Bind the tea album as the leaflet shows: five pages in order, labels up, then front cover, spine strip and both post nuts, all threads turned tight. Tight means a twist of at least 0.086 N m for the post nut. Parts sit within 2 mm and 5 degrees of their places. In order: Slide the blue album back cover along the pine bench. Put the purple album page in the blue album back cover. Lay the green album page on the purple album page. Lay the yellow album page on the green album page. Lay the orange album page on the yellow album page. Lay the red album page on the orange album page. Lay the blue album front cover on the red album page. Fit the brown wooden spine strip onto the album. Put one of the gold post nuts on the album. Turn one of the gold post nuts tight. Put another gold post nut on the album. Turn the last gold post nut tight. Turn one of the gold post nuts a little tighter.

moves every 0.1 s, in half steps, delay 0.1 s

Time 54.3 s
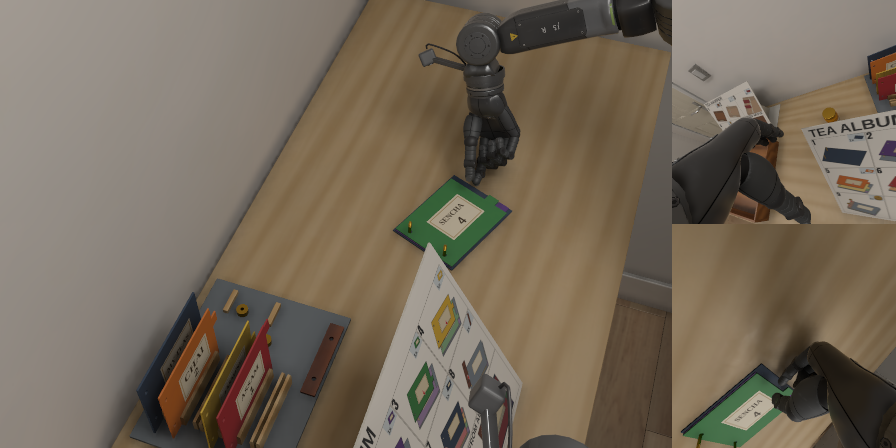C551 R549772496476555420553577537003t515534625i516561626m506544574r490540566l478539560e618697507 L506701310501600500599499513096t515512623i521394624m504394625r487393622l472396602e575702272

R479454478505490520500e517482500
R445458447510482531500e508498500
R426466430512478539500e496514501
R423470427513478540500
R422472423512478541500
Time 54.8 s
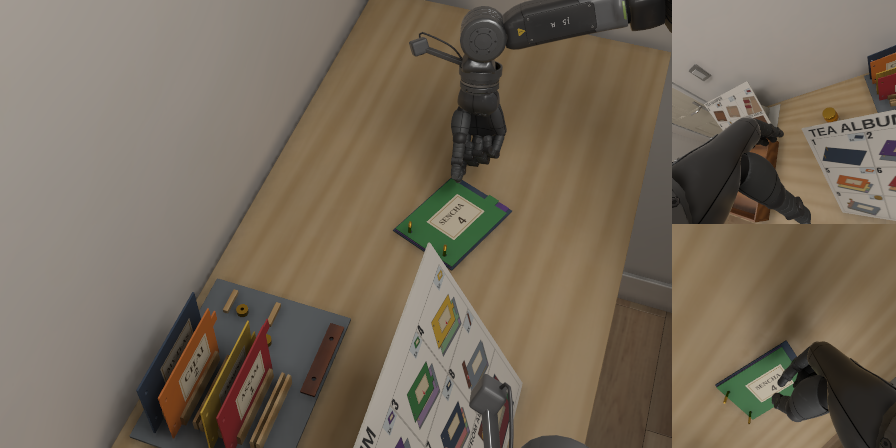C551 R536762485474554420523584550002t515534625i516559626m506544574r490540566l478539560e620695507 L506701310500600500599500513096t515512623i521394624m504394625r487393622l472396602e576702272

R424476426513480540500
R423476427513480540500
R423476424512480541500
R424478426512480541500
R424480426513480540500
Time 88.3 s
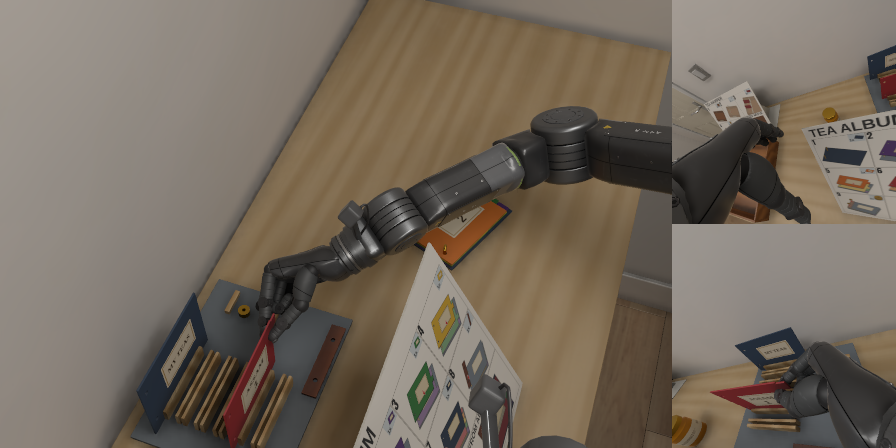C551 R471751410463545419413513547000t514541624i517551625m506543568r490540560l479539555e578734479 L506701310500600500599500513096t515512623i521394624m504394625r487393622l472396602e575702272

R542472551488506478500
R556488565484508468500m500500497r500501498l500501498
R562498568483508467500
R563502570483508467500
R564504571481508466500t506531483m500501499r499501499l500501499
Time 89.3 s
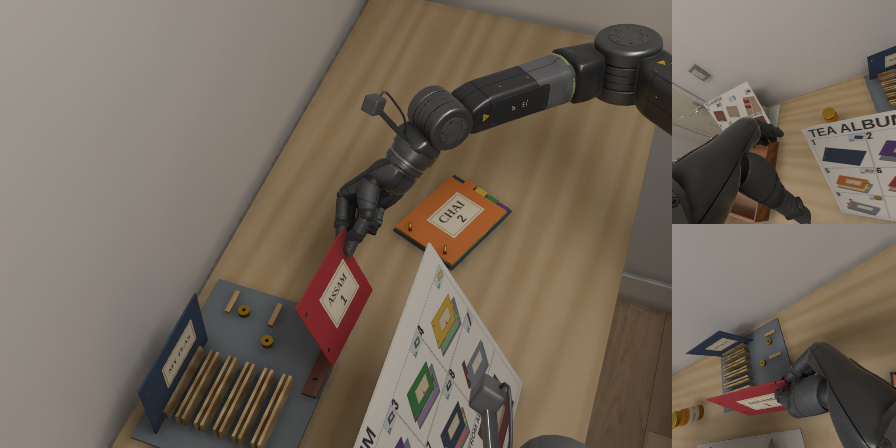C551 R498748442472538412440564547000t514541623i517551625m506545563r490542556l478541551e600717500 L506701310500600500599500513096t515512623i521394624m504394625r487393622l472396602e575702272

R562510568483508467500
R562512568483508467500
R562510568483508467500
R560512570481508466500
R562514568481508466500t507531484
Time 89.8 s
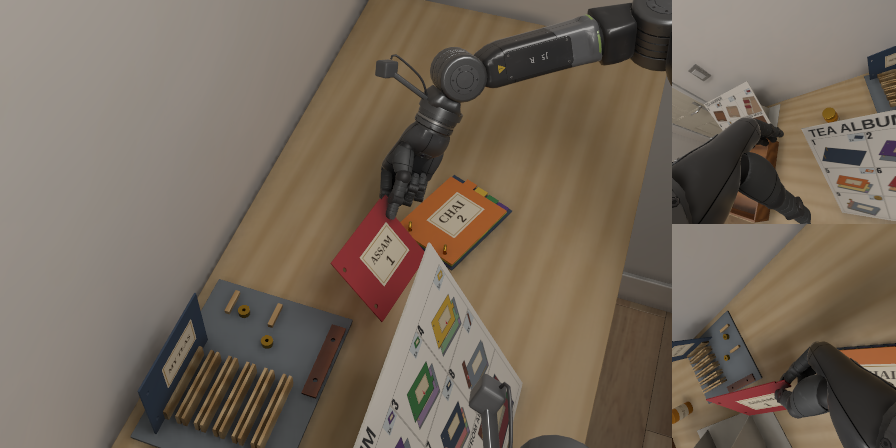C551 R513751460475531408466586538000t514541623i517551625m506545562r490543556l478541551e612705505 L506701310500600500599500513096t515512623i521394624m504394625r487393622l472396602e575702272

R562516568481508466500
R562514568483508467500
R562516568483508467500
R563518570483508467500
R560522567483508467500
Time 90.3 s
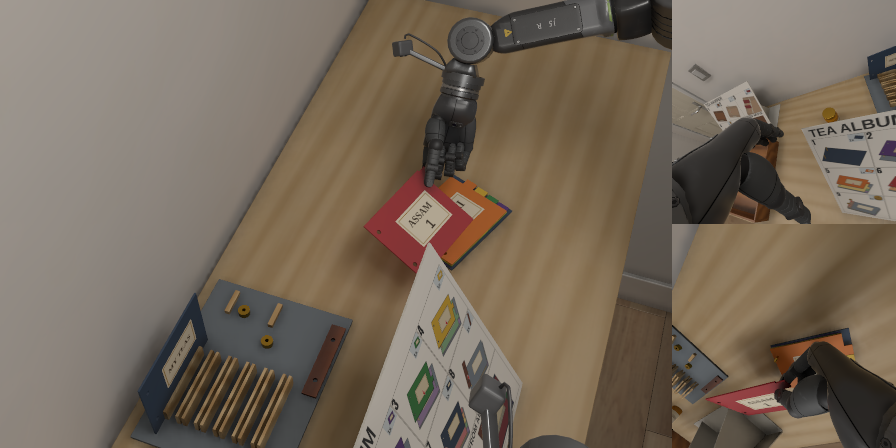C551 R529756479476523406498597524000t514541623i517551625m506545562r490543556l478541551e617697507 L506701310500600500599500513096t515512623i521394624m504394625r487393622l472396602e575702272

R562524565483508467500
R554526554484508471500
R537526536488506478500
R521520519492502486500
hold
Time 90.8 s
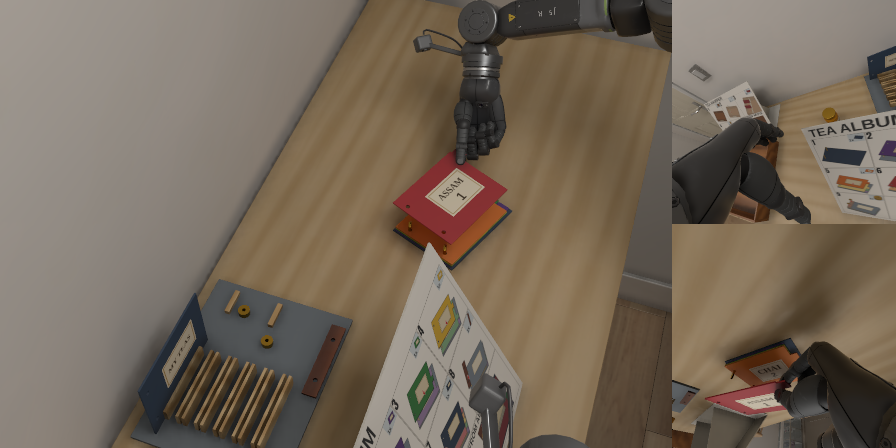C551 R543763494474515405526596508000t514541623i517551625m506545562r490543556l478541551e616701506 L506701310500600500599500513096t515512623i521394624m504394625r487393622l472396602e575702272

hold
hold
hold
R501504499503500497500
R501510499506502492500
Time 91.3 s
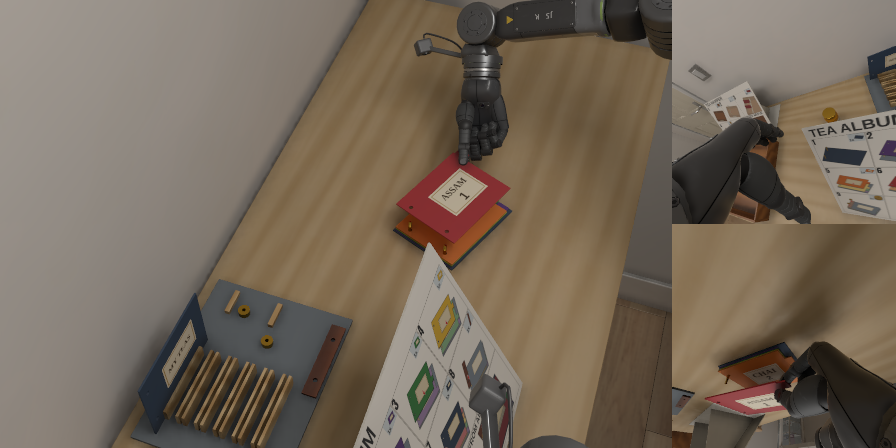C551 R543763495474515404527596507000t514541623i517551625m506545562r490543556l478541551e615702506 L506701310500600500599500513096t515512623i521394624m504394625r487393622l472396602e575702272

R503514497507502490500
R503512494506502492500
R502506496
hold
hold
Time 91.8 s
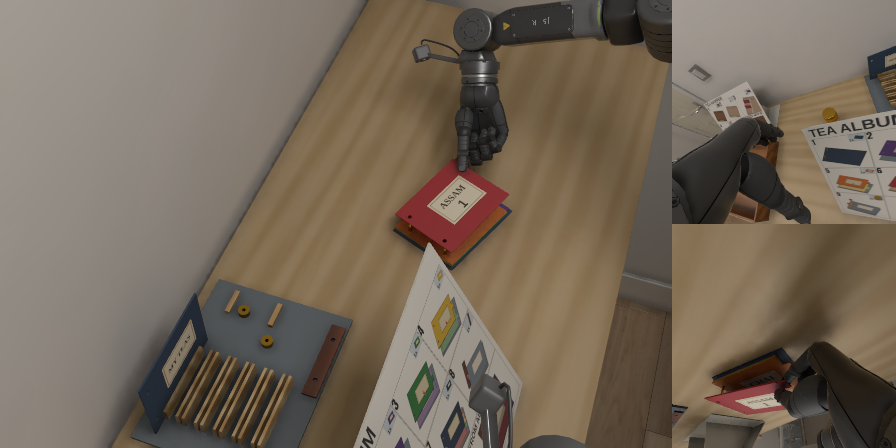C551 R543767494474520406534594511000t514541623i517551625m506545562r490543556l478541551e615703506 L506701310500600500599500513096t515512623i521394624m504394625r487393622l472396602e575702272

Rt508531484
hold
R503500497
R503504497500498500500
R503506497502498496500
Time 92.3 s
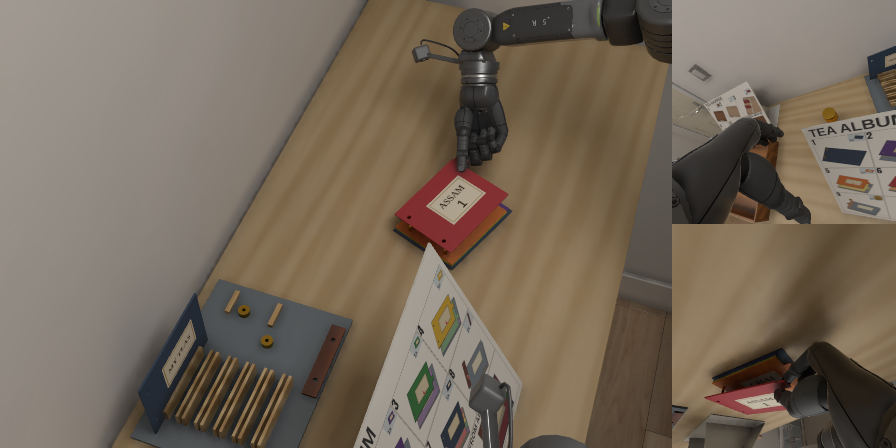C551 R543767494474521406534594511000t515541624i517551625m506545562r490543556l478541551e615703506 L506701310500600500599500513096t515512623i521394624m504394625r487393622l472396602e575702272

R501506499506500495500
R500504497509500492500
R500500494510500490500
R502498496509500492500
hold
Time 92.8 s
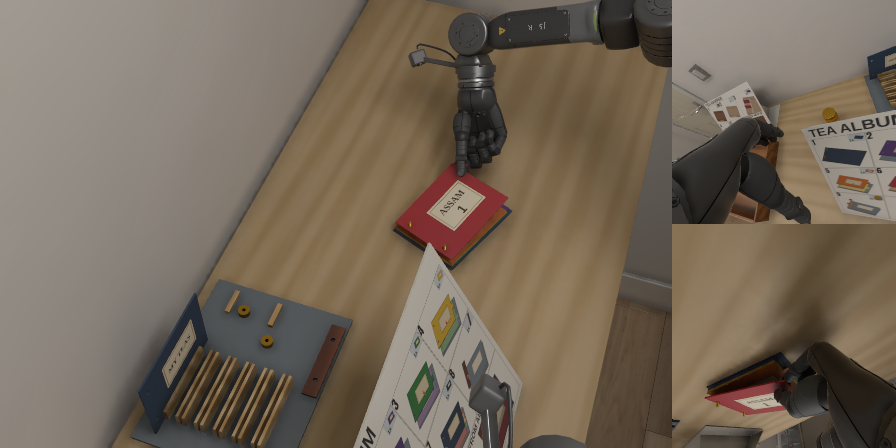C551 R543769494476527407539591516000t515541624i517551625m506545562r490543556l478541551e614705506 L506701310500600500599500513096t515512623i521394624m504394625r487393622l472396602e575702272

R501498499
hold
hold
hold
Rt506524489i505475487
Rt502509497i502491497
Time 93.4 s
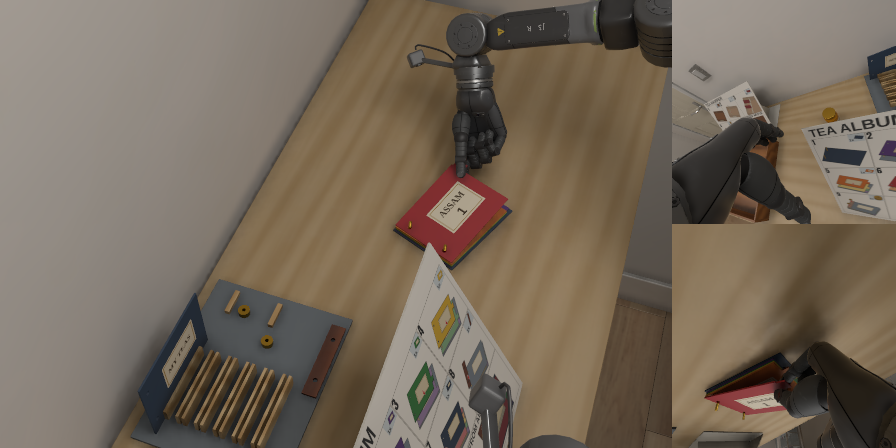C551 R543770494477529407541590518000t515541624i517551625m506545562r490543556l478541551e614705506 L506701310500600500599500513096t515512623i521394624m504394625r487393622l472396602e575702272

R503498497t500499500i500501500
Rt500499500
Rt500498500i499501500
R501498499t500498500i499502500
Rt500496500i499506499m500500502r500499501l500499501
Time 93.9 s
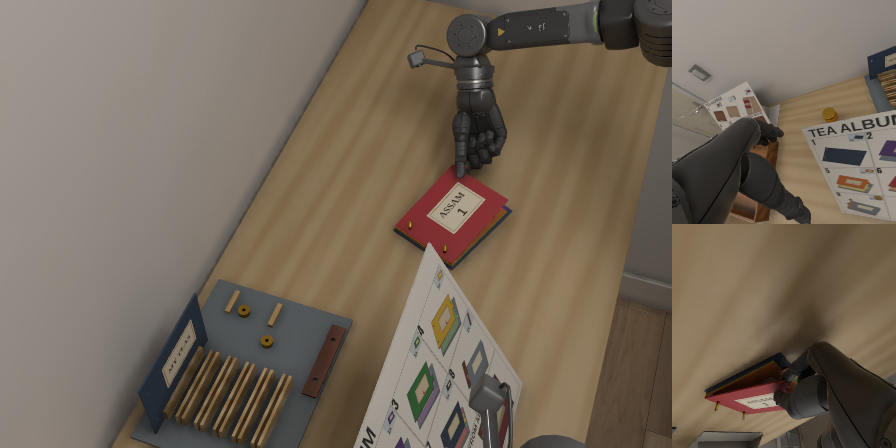C551 R543770494477529407540590518000t514538624i517554626m506545562r490543556l478541551e614705506 L506701310500600500599500513096t515512623i521394624m504394625r487393622l472396602e575702272

Rt501496500m500497504r500499502l501498503
Rt501498500m500499504r500498506l501498505
Rm500499507r500499504
hold
R503498497510500499500m500501504r500500502l500500502
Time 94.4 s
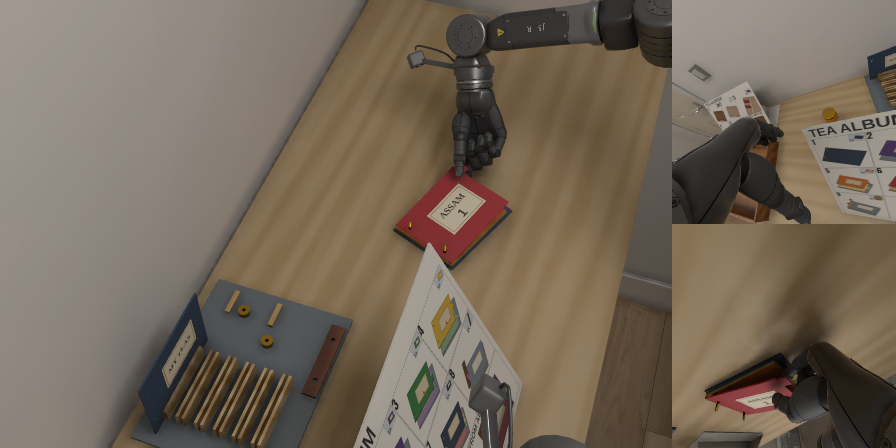C551 R543770494477529407541590518002t515534624i516560625m506544568r490541561l479539555e614705506 L506701310500600500599500513096t515512623i521394624m504394625r487393622l472396602e575702272

R504502499518500496500m500500502
R513502507517500495500m500500502r500500502l500500502
R522498518511500497500m500500502r500500502
R529496528m500500502r500500502l500500502
R528490526r500500502
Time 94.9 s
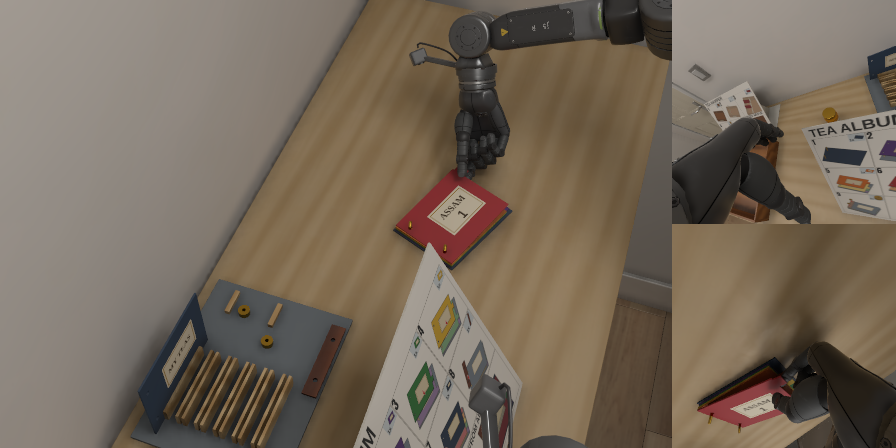C551 R545771496478540411543586528002t515535624i516560625m507544573r490541564l478539558e616701506 L506701310501600500599499513096t515512623i521394624m504394625r487393622l472396602e575702272

R511472514503496506500
R487454495505494514500
R457456472508490523500
R435466454511488529500
R418474442512486533500
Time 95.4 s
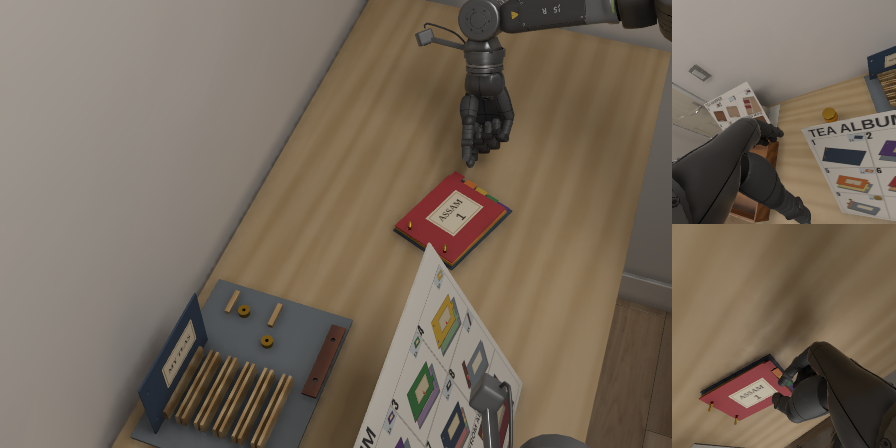C551 R544764498478541412533588533002t515535624i516560625m507543574r490541565l478539559e618696507 L506701310500600500599500513096t515512623i521394624m504394625r487393622l472396602e575702272

R414476441512486533500
R415480440512486533500
R418480442513488534500
R418480442512488536500
R415480440512486536500e458542485
